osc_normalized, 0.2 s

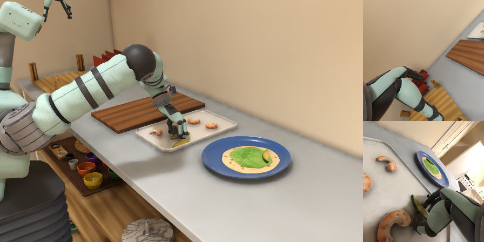R 564 -208 2, 0 0 -100, 6 -100 0, 8, tips 14 24 90, 15 53 91, 5 36 62. L 424 368 346, 0 0 -100, -100 0 0, 81, tips 13 10 103, 18 -89 104, 3 -90 105. Base. Camera -76 -1178 552, 52 76 -39, 82 -58 -5

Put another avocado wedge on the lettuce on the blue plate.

[0.000, 0.000, 0.000, 0.000, 0.000, 0.000, 0.88, 0.000, 0.017, -0.011, 0.000, -0.024, -0.011, 0.000, -0.001, -0.010, 0.000, 0.000, 0.000, 0.000, 0.000, 0.000, -1.00, 0.000, 0.000, 0.000, 0.000, 0.000, 0.000, 0.000, 0.000, 0.000, 0.000, 0.000, 0.000]
